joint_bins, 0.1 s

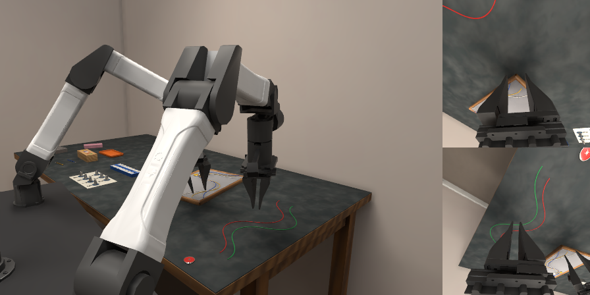R joints 25 44 61 67 90 -11, 468 -121 98, 12 6 -99, -58 81 -2, 12. L joints 22 33 86 53 94 93, 458 106 72, 16 2 -99, -94 32 -14, 34. Camera -28 -618 394, 60 77 -23, 79 -61 1

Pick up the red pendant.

119 130 127 136 128 111 41 141 128 128 131 129 131 116
